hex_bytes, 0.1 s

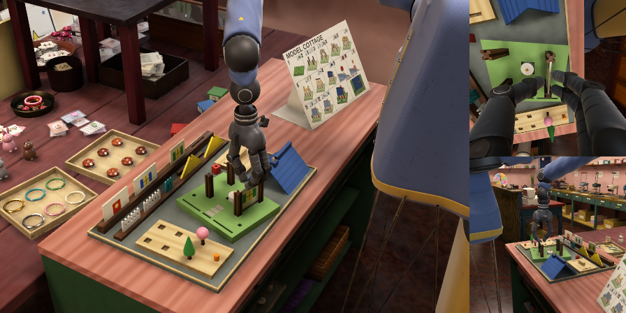R 36 974 1316, 4 100 -5, 70 -6 -71, 12, tips 0 -17 176, 15 17 178, -15 17 178. Camera 1107, 0 57 82, 100 0 0

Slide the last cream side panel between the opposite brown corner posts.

80573478E8147E97C7E7A800800800800800800800800800
